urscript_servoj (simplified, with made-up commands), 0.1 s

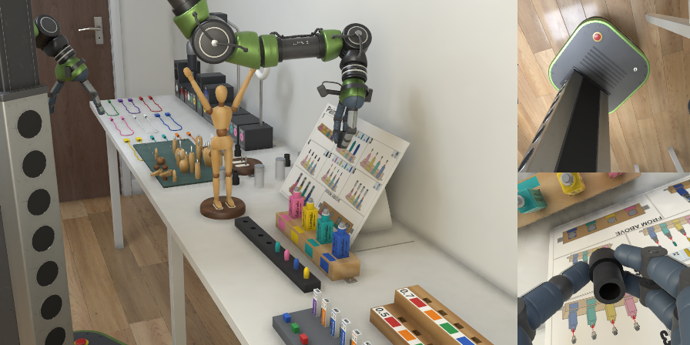R joints 46 27 67 -39 -101 -94, 397 -632 254, -6 11 -99, 76 65 3, 16, tips 0 -17 144, 12 16 146, -12 16 146. L joints -1 -43 132 34 -67 119, 236 159 244, 0 0 -100, 57 -82 0, 126, tips 0 75 145, 12 -74 147, -12 -74 147. Torso joints 829. Base. Camera -928 -1288 697, 78 53 -34, 57 -82 1
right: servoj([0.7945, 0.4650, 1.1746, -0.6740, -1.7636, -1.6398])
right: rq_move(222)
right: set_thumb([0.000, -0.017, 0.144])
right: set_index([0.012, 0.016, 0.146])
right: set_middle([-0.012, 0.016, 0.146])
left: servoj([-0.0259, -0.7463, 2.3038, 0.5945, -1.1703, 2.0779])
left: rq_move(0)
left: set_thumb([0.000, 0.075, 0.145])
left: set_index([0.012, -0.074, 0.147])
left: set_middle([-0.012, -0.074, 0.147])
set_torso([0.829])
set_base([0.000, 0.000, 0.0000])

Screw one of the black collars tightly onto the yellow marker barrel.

right: servoj([0.8303, 0.3000, 1.3757, -0.6287, -1.5444, -1.9194])
right: rq_move(252)
right: set_thumb([0.000, -0.010, 0.142])
right: set_index([0.012, 0.009, 0.144])
right: set_middle([-0.012, 0.010, 0.145])
left: servoj([-0.0275, -0.7455, 2.3034, 0.5939, -1.1698, 2.0794])
set_base([0.000, 0.000, -0.0002])
